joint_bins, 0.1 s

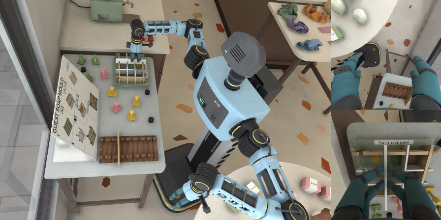R joints 108 125 -107 115 -99 92 99, 241 -548 948, 0 2 -100, 31 95 2, 0, tips 19 -8 131, 19 7 131, -19 7 131, -19 -8 131. L joints 95 84 -82 133 -81 99 46, 345 296 1050, 0 0 -100, 100 -5 0, 112, tips 19 66 131, 19 -66 131, -19 -66 131, -19 66 131. Torso joints 723. Base. Camera 691 454 2031, -35 -46 -81, -90 41 16

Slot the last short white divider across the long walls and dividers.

128 128 127 128 128 127 128 0 128 128 128 128 128 128 128 128 128 128 128 128 128 128 128 128 128 128 128 255 128 128 128 128 128 128 128 128 128 128 128 128 128 128 128 128
